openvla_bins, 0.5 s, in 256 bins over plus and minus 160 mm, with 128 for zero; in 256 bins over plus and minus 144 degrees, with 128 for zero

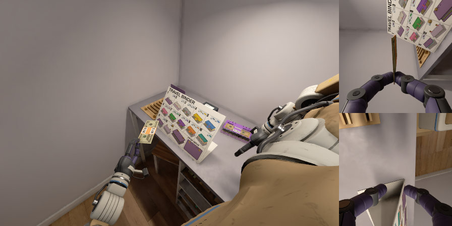R 307 172 553, -35 70 63, -81 11 -58, 24, tips 0 -21 146, 0 20 147. L -135 126 543, 16 -60 79, 8 80 59, 0, tips 0 4 145, 0 -7 146. Base. Head -40 39. Camera 669, 0 -78 -63

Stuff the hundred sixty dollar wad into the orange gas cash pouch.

232 167 116 131 130 117 49 128 128 128 128 128 128 128 128 128 128 128 128 0 128 128 128 128 128 128 128 128 128 128 128
